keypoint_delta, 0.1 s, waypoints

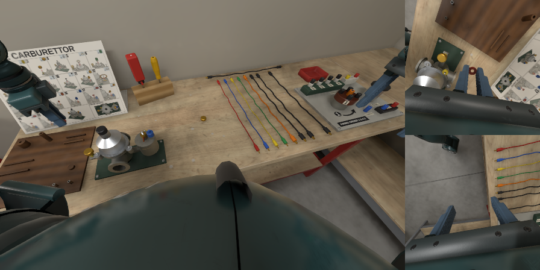R 364 215 212, 0 100 -1, -32 1 95, 75. L -431 334 311, 0 100 2, -54 -1 84, 16. Base. Head 8 53. Camera 1317, 0 80 60, 100 0 0

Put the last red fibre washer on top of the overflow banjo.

R499501500502500500503500500 L610461492500500494497500503 B500500500 E499500
